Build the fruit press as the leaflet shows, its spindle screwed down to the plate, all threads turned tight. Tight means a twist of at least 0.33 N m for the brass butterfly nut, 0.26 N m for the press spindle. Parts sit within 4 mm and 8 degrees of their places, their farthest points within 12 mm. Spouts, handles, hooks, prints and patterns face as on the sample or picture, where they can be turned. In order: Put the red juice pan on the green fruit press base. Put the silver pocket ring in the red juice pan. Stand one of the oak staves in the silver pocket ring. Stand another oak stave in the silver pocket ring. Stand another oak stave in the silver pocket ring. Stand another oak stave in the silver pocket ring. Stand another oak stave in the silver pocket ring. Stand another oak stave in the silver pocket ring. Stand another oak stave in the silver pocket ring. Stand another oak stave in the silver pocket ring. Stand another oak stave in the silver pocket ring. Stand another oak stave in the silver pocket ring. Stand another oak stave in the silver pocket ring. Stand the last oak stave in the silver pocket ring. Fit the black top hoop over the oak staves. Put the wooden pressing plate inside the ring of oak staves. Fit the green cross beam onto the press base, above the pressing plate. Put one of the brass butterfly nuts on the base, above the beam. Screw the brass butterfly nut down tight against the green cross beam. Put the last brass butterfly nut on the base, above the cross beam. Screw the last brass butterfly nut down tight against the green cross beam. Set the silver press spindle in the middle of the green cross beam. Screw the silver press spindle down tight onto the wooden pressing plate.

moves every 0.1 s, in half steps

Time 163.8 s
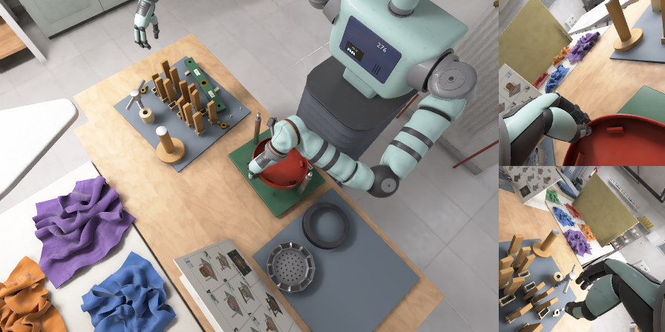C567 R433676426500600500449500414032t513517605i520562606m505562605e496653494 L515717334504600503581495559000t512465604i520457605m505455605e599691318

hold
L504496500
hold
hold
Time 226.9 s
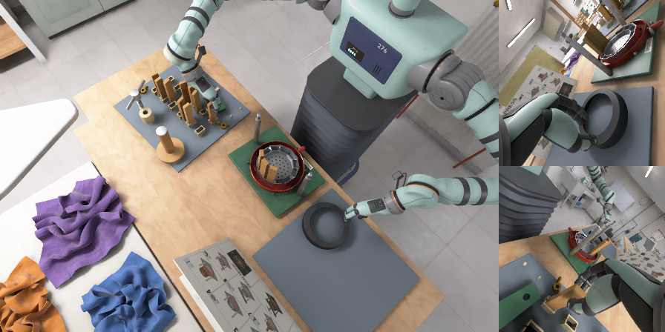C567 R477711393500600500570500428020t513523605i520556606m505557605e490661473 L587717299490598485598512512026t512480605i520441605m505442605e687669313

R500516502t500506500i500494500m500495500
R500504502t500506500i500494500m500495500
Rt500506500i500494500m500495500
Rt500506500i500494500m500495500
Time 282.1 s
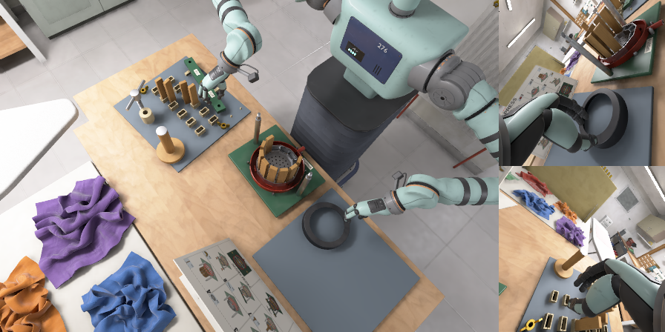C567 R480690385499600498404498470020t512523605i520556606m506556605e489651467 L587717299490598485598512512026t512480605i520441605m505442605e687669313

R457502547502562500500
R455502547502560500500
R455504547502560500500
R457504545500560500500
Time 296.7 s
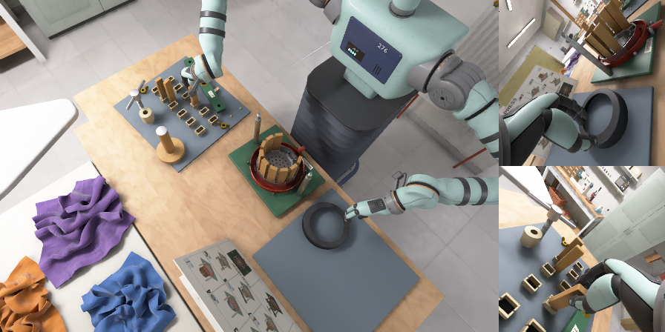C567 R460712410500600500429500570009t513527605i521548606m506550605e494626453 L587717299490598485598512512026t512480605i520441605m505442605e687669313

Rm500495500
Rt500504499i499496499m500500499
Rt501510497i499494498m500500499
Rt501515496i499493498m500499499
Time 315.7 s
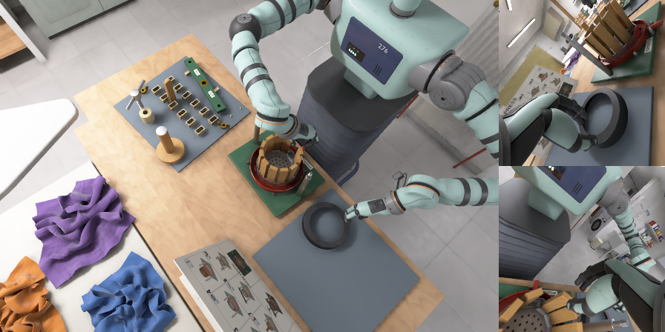C567 R545693349502600502600498498027t513520605i520560606m506560605e505655415 L587717299490598485598512512026t512480605i520441605m505442605e687669313

R444470519500550500500
R436482519500556500500
R434488522500558500500e464484569
R436490521500558500500
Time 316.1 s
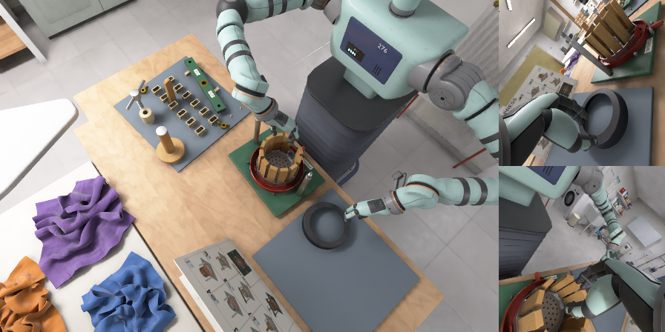C567 R532690353503600501592498461032t513517605i520562606m506561605e496651430 L587717299490598485598512512026t512480605i520441605m505442605e687669313

R436492521498560502500i500499500
R434496524500560502500
R435496528500558500500
R435496530500558500500
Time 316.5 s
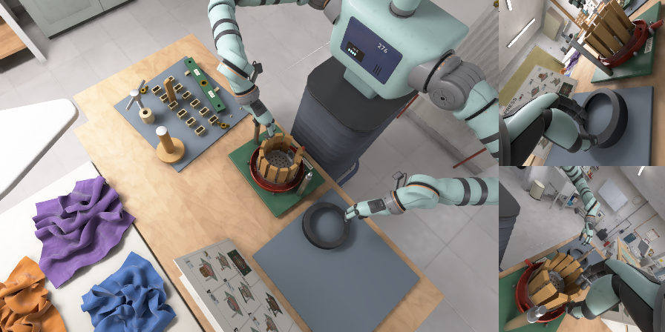C567 R516689358502600499561498421032t513517605i520561606m506561605e491648446 L587717299490598485598512512026t512480605i520441605m505442605e688669313

R437498533500560500500
R440498537500560502500
R442496539500558502500
R444498541500558500500
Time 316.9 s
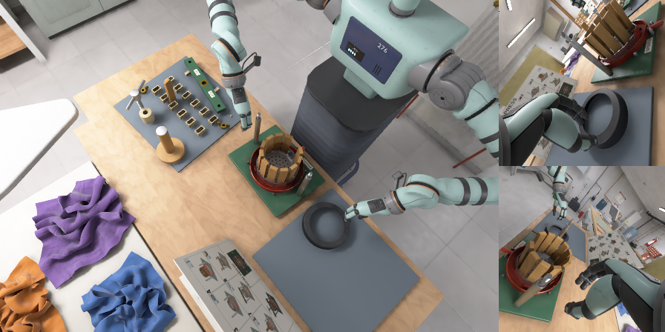C567 R502689366501600499519498402032t513517605i520561606m506561605e489642460 L587717299490598485598512512026t512480605i520441605m505442605e687669313

R445498543500560500500e506468550
R445498545500560500500
R445498545500560500500
R445498543502560500500
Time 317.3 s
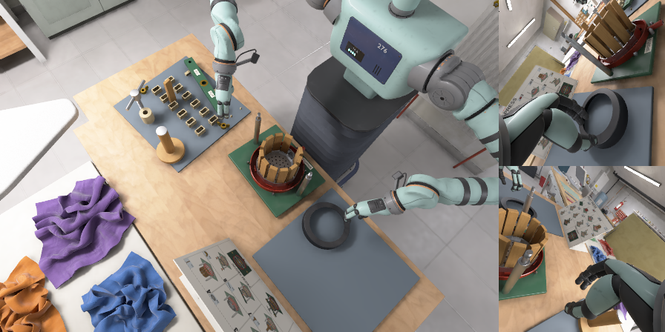C567 R489689375501600498474498404032t513517605i520561606m506561605e491636471 L587717299490598485598512512026t512480605i520441605m505442605e687669313

R450498540502554502500
R471498526500534502500
R491496509
hold
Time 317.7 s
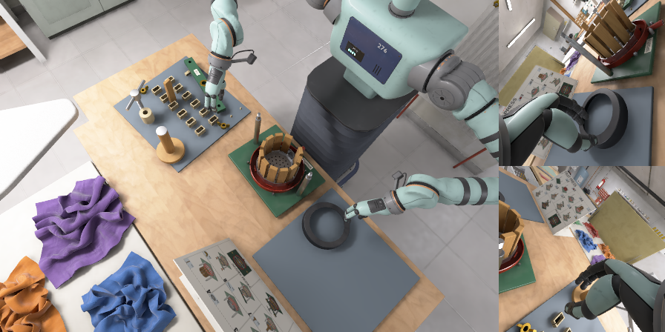C567 R484689379500600498454498411032t513517605i520561606m506561605e492635475 L587717299490598485598512512026t512480605i520441605m505442605e687669313

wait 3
R502498502
hold
R502498502
hold
hold
R478498521500526500500
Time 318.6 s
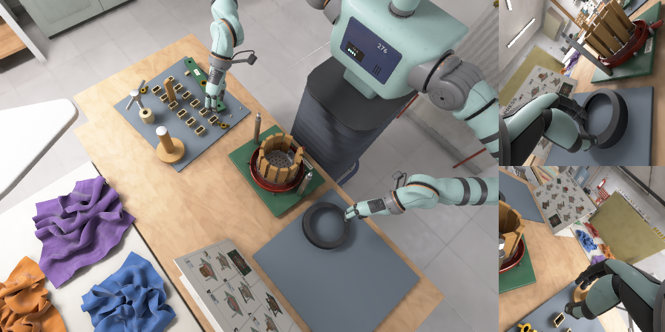C567 R484689379500600498455498411032t513517605i520561606m506561605e492635474 L587717299490598485598512512026t512480605i520441605m505442605e687669313

R454498539500552500500
R447498544500560500500
R445498545500560500500
R445500545502560500500
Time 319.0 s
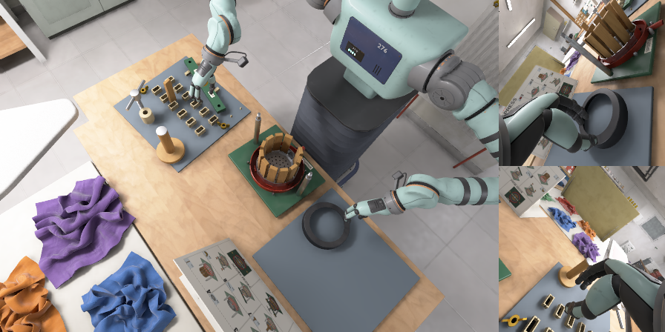C567 R473690388500600499422499437032t513517605i520561606m506561605e493633477 L587717299490598485598512512026t512480605i520441605m505442605e687669313

R447500544502560500500
R447498544500560502500
R445498545500560502500e500488486
R445500545502562500500
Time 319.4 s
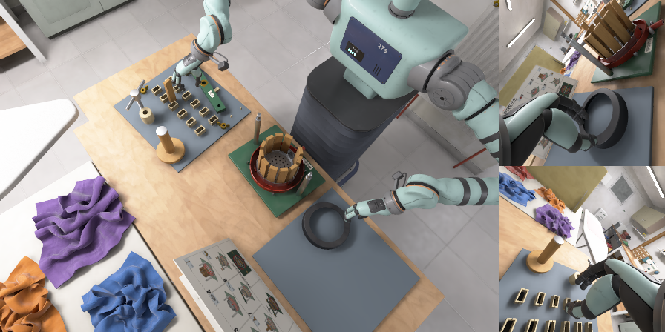C567 R462690396499600499404499473032t513517605i520561606m506561605e493631476 L587717299490598485598512512026t512480605i520441605m505442605e687669313

R447502544502562500500
R447502544500560500500
R446504542500560500500
R446510542502560502500
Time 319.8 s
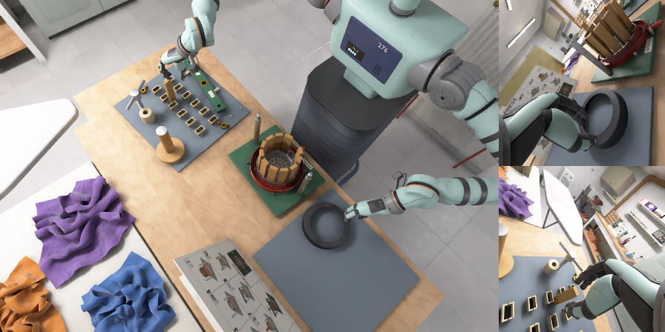C567 R449691406500600499403500524032t513517605i520561606m506561605e493631472 L587717299490598485598512512026t512480605i520441605m505442605e687669313

R448516542502558502500
R458528537500548500500
R471540528500538500500
R486546516500522502500
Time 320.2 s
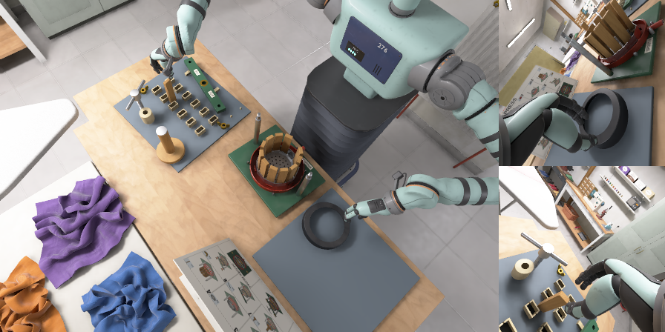C567 R440697413500600500417501555032t513517605i520561606m506561605e491634465 L587717299490598485598512512026t512480605i520441605m505442605e687669313

R496544504
R502524502
R502506502
hold
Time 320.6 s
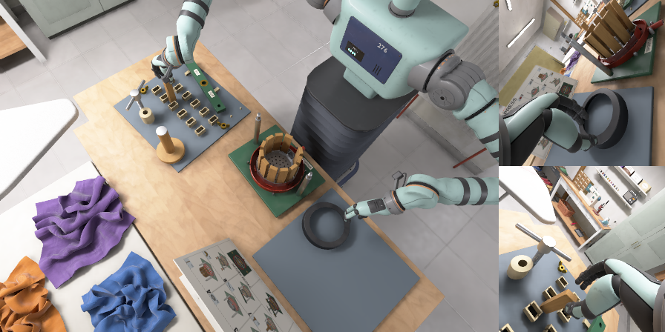C567 R439704414500600500420500561032t513517605i520561606m506561605e490637464 L587717299490598485599512512026t512480605i520441605m505442605e688669313

hold
hold
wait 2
R502514504t500508500i500494500m500494500
R502530504500498498500
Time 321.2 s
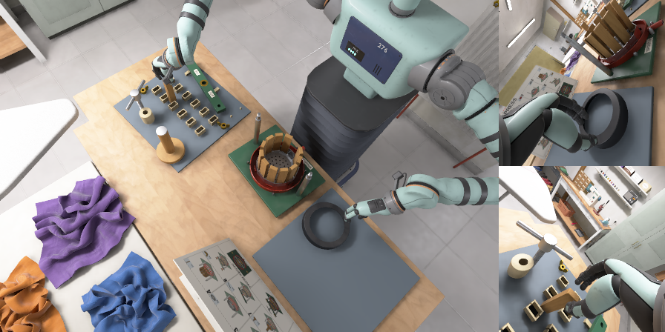C567 R439706414499600500420500560030t513518605i520560606m506560605e490638464 L587717299490598485598512512026t512480605i520441605m505442605e687669313

R500534502502496498500i500493500
R500530502t500507499i500493499m499494499
R502518504t500507500i500493500m500494500
Ri500494500m500495500
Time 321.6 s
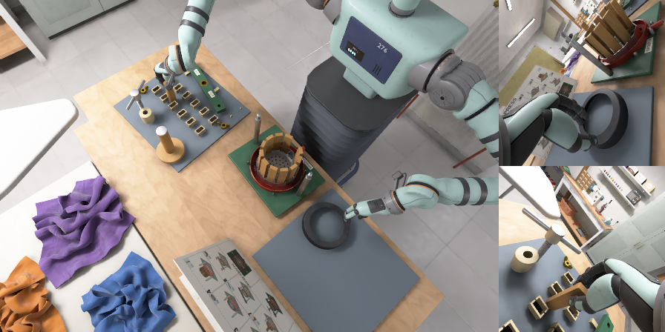C567 R439713415501600501419500559011t513528605i520551606m506552605e490641463 L587717299490598485599512512026t512480605i520441605m505442605e687669313

Rt500505500i500495500m500495500
Rt500502499i500498499m500499500
Rt500507498i499497499m500498499
Rt501511496i499495498m499497498
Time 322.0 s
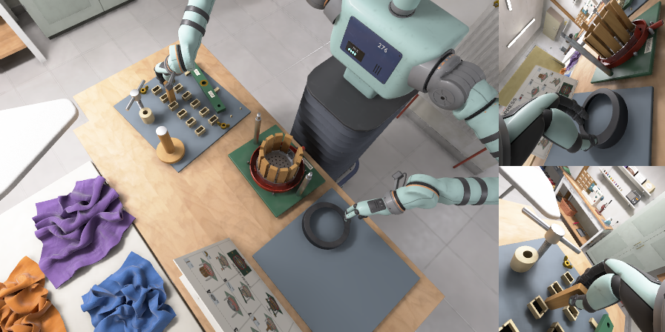C567 R439712415500600501419500559008t513529605i520549606m506551606e490641463 L587717299490598485598512512026t512480605i520441605m505442605e687669313

Rt501514495i499494498m499495497
hold
Rt501512496i498493498m500494498
hold
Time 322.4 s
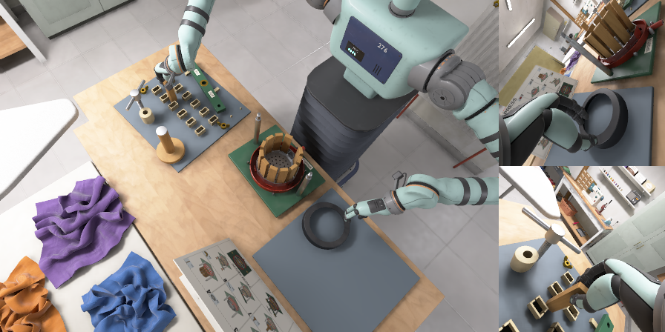C567 R439713415501600501419500559007t512530604i520549606m505551605e490641463 L587717299490598485598512512026t512480605i520441605m505442605e687669313

hold
R500488502
R500476502
R502462502
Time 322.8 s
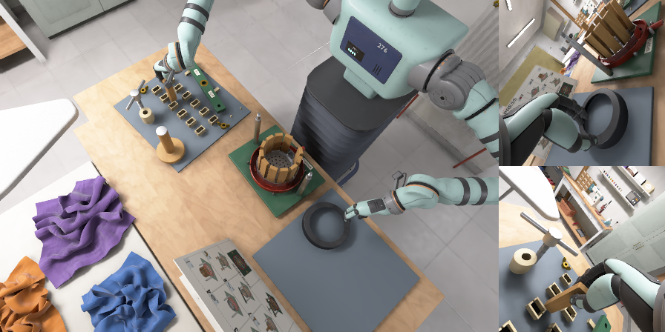C567 R439709415500600501419500559007t512530605i520549606m505550605e490640463 L587717299490598485599512512026t512480605i520441605m505442605e687669313

R504450502
R519440494500494500500
R541440487500486500500
R568452478500478500500
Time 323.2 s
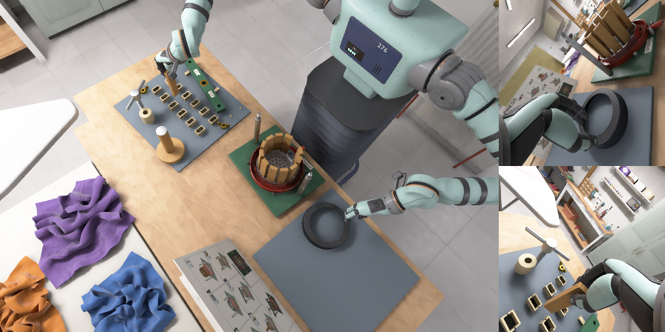C567 R445697412500600500415500553007t512530605i520549606m505550605e491634467 L587717299490598485599512512026t512480605i520441605m505442605e688669313

R591466469500474500500e511464511
R601478466500472498500
R603486466500472498500
R605490464500470498500
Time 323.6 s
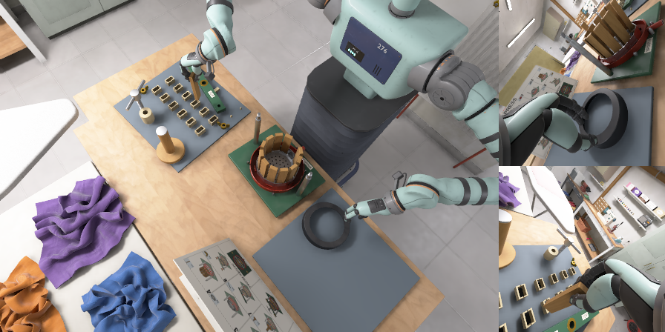C567 R467693405499600500406499533007t512530605i520549606m505550605e493627468 L587717299490598485598512512026t512480605i520441605m505442605e687669313

R605492464500470498500
R605492464500472498500
R605492466500472498500
R605492466500470498500
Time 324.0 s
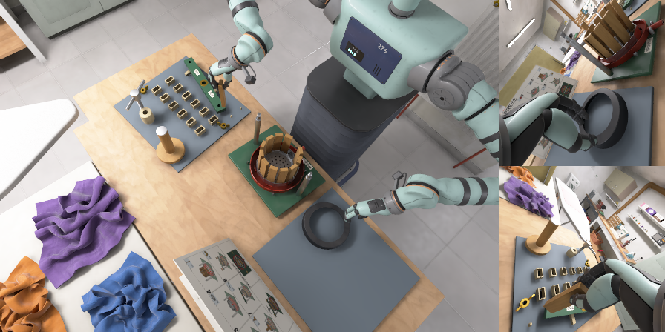C567 R489692396499600500401499512007t512530605i520549606m505550605e495623463 L587717299490598485598512512026t512480605i520441605m505442605e687669313

R605492464500470498500
R605492464500470498500
R605492464500472498500
R605494464500472498500
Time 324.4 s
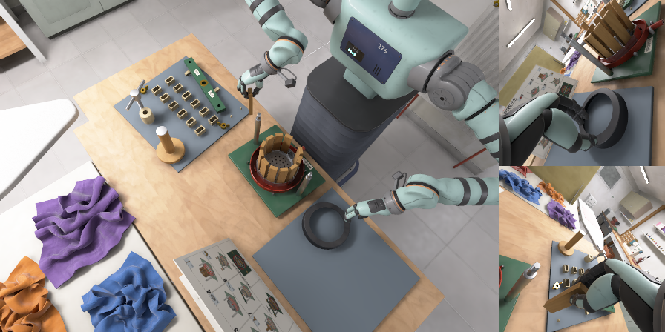C567 R512691388499600500401499489007t512530605i520549606m505550605e498618450 L587717299490598485598512512026t512480605i520441605m505442605e687669313

R604494462500470498500e524488425
R604494460500472498500e529492420
R602496458500472498500
R600498456500472498500
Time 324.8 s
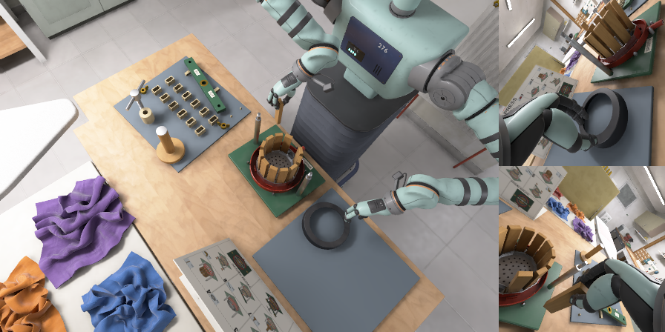C567 R532690380499600501404500471007t512530605i520549606m505550605e505615432 L587717299490598485598512512026t512480605i520441605m505442605e687669313

R595498451500472498500
R584502442500474498500e540516427
R567506434500476498500e529532436
R528516432498478496500
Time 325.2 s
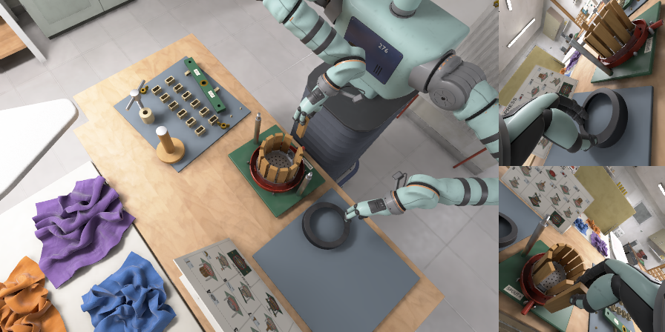C567 R551691365500600501413500451007t512530605i520549606m505550605e514617416 L587717299490598485598512512026t512480605i520441605m505442605e687669313

R493528438498480496500
R481534460498486498500
R486534483
R494522497498496500500
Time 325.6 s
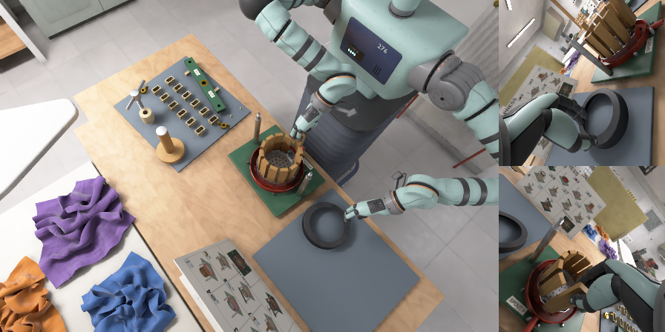C567 R547699357501600501417501444007t512530605i520549606m505550605e512628413 L587717299490598485599512512026t512480605i520441605m505442605e687669313

hold
Rt502511497i499493497m499494497
hold
hold
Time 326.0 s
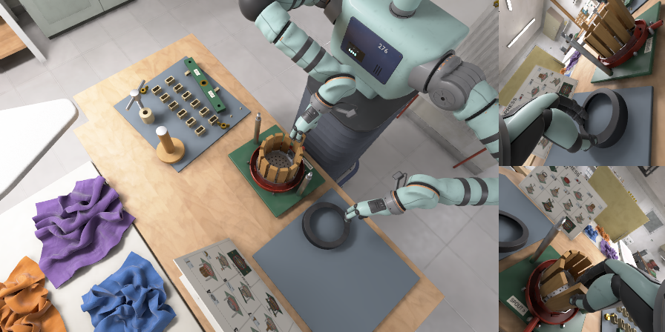C567 R548699357500600501418501443007t513529605i520549605m505550605e511629413 L587717299490598485598512512026t512480605i520441605m505442605e687669313

hold
hold
hold
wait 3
R498496504
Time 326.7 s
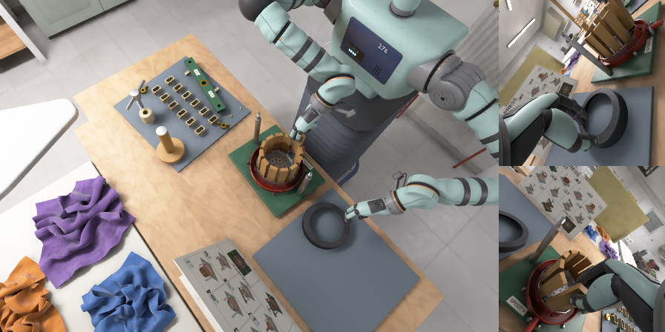C567 R548699357500600500418501443007t513529605i520549605m505549605e511629413 L587717299490598485598512512026t512480605i520441605m505442605e687669313

hold
hold
hold
R492500497500504500500
R485506492502508498500
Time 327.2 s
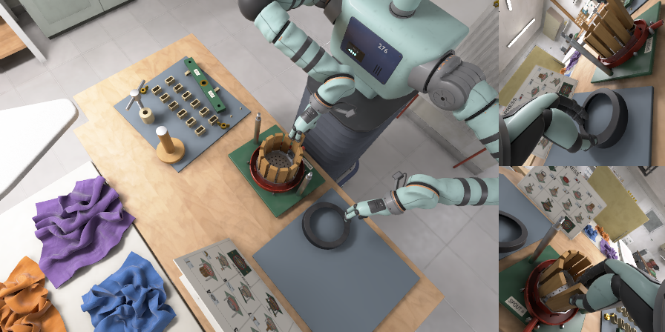C567 R547699357500600501417501444007t513529605i520549605m505549605e511629413 L587717299490598485598512512026t512480605i520441605m505442605e687669313

R489516495
R496522500500502500500
R500524502
R500526504
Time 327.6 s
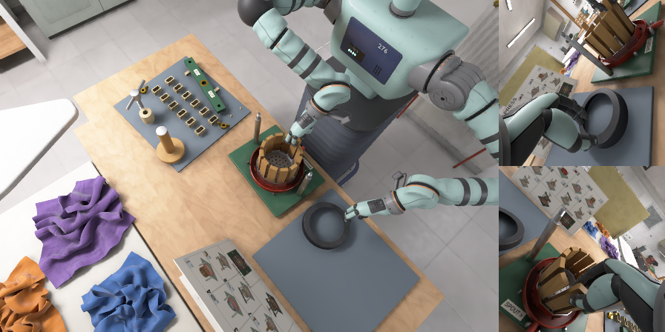C567 R545704355501600501416502446007t513529605i520549605m505549605e511633412 L587717299490598485598512512026t512480605i520441605m505442605e687669313

R500526504
R502522504t501512496m500496498
R500512504
hold
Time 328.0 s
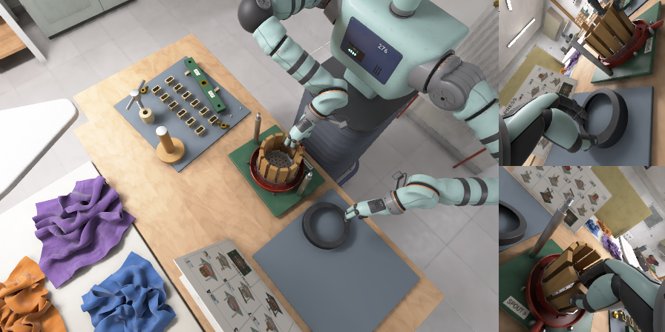C567 R545709356501600501416502446007t513529605i520549605m505549605e511636411 L587717299490598485598512512026t512480605i520441605m505442605e687669313

hold
R500496502t500509498i499495499m500497499 L494512505t500502500i500498500m500498500
Rt500503499i500498499m500499499 L491528505
R500496502t500499500i500501500m500501500 L494530503m500498500
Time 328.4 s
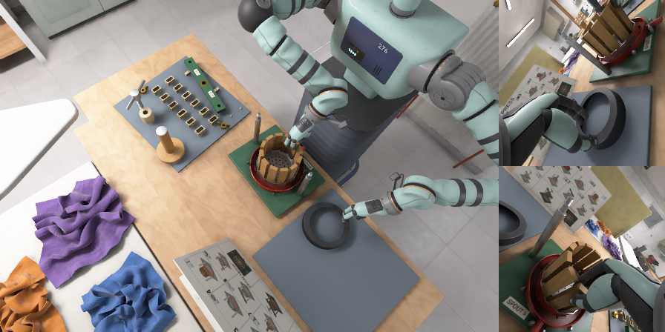C567 R545709356501600501416502446008t512529605i520549606m505550605e511636411 L586721300490598485599512512029t512481605i520440605m505440605e686673313

R500490502t500499500m500501500 L498526502
R500470504t500498500i500502500m500502500e497490506 L500514504
R498448504t500498500i500502500m500502500
R485432506500504500500t500494500i500506500m500506500
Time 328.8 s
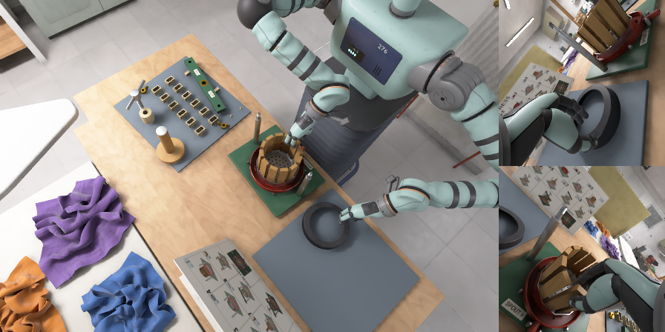C567 R545703356501600501416502446012t512526605i520551605m505552605e510633412 L586725300490598485598512512030t512482605i520439605m505440605e686676313

R465426508500506500500t501490499i500511500m500511500
R435436510500510500500t501486499i500515500m500516500
R405452511500512500500t500485500i500515500m500515501
R389466511498514502500m500509500
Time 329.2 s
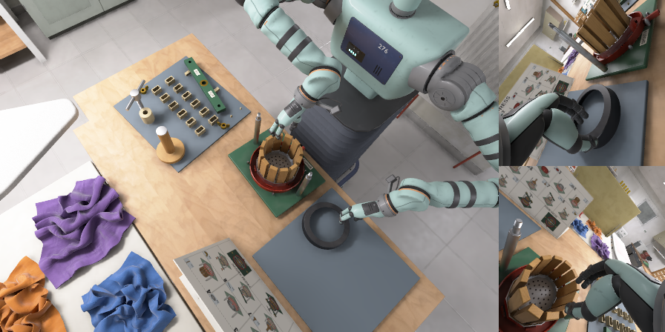C567 R534691357502600501413502451035t513516605i520563606m505565605e505625424 L586725300490598485598512512030t512482605i520439605m505439605e686676313

R385474511498514502500t500494500e464516554
R387480511500514502500
R387482511500514502500
R384482509500514502500
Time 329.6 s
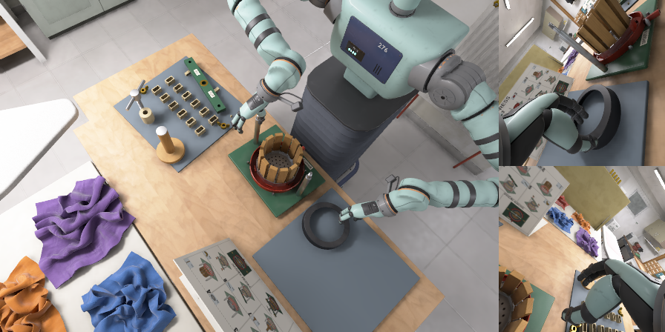C567 R509686359501600501408501461050t513508605i520570606m505571605e497629436 L586725300490598485598512512030t512482605i520439605m505439605e686676314

R384482509498514502500 L502498502
R384484509498514502500
R384482509498514502500
R384482509498514502500
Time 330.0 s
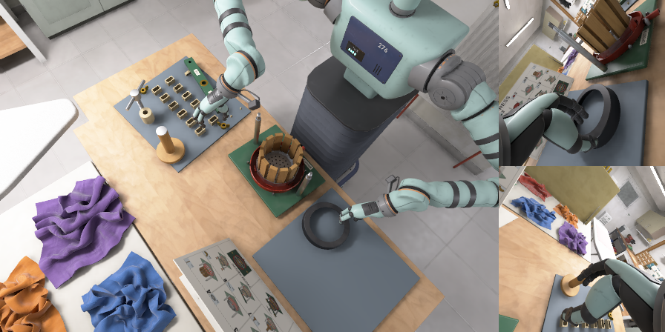C567 R483683360501600501404501471050t513508605i520570606m505571605e494632442 L586725300490598485598512512030t512482605i520439605m505439605e686676314

R386486509500514502500
R384488509500514502500
R388492509498514502500
R402506507498514502500
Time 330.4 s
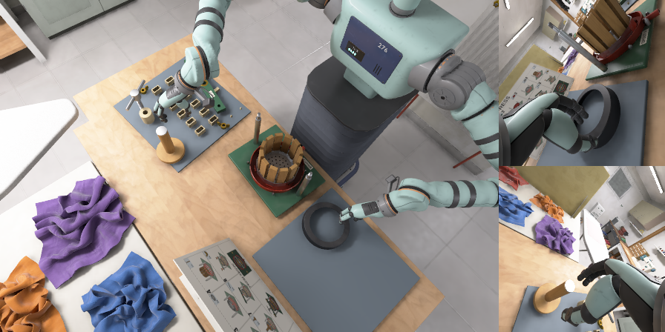C567 R454680362501600501402501483050t513508605i520570606m505571605e494636440 L586725300490598485598512512030t512482605i520439605m505439605e686676314

R420522505498510502500
R452534504498506504500
R482538502
R498524502
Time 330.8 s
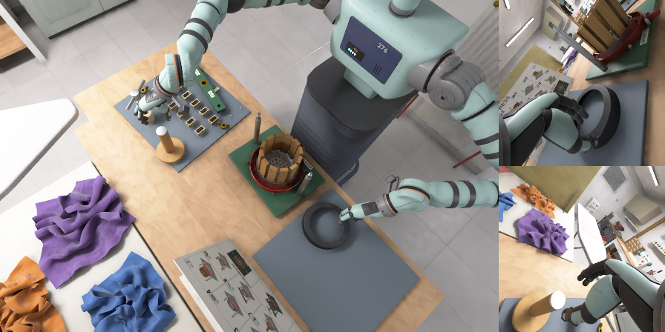C567 R442687363500600500401500488050t513508605i520570606m505571605e494642435 L586725300490598485598512512030t512482605i520439605m505439605e686676314

hold
hold
hold
hold
hold
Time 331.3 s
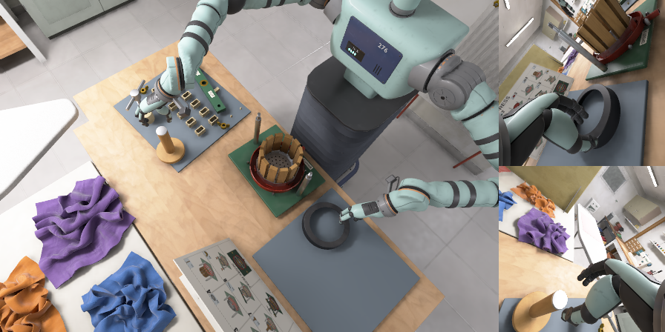C567 R442688363500600500401500488050t513508605i520570606m505571605e494643436 L586725300490598485598512512030t512482605i520439605m505439605e686676314

hold
L498496504
hold
L500496504
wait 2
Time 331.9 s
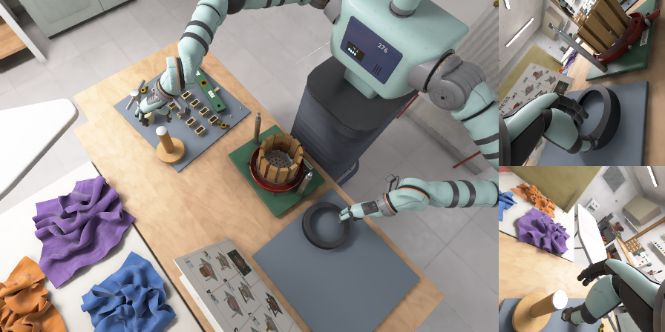C567 R442688363500600500401500488050t513508605i520570606m505571605e494643436 L586725300490598485598512512030t512482605i520439605m505439605e686676314

L502516502500502500500
L504532502
L504536502
L502532502
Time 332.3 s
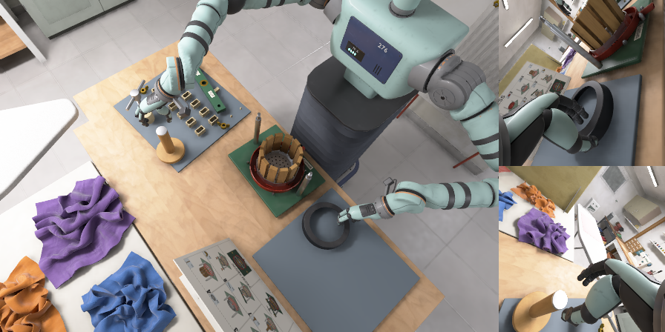C567 R442688363500600500401500488050t513508605i520570606m505571605e494643436 L586730300490598485599512511030t512482605i520439605m505439605e686680315

L502518502
hold
L500498504
hold
